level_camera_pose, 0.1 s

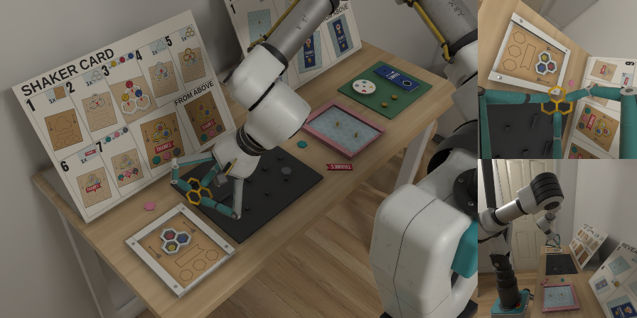R -92 744 642, -54 83 11, -45 -40 79, 32, tips 0 -21 167, 20 11 168, -19 11 167. Camera 808, 0 71 71, 100 0 0
R477686410446583511455460579032t500500500i500500500m500500500

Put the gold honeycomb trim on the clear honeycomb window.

R473689402463593504441473576017t500506497i492495496m508495496
